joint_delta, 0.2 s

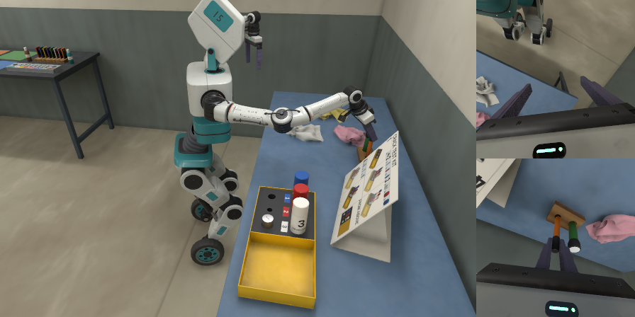R joints 89 33 -62 44 -113 75 3, 747 -365 135, 54 4 -84, -7 100 0, 18. L joints 159 67 -120 111 -54 113 -118, 314 343 258, 0 0 -100, -31 95 0, 128. Torso joints 279. Base. Camera 13 -1537 888, 9 82 -57, 99 -12 -1

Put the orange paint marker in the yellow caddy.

R509505501510501513505494 B500500500
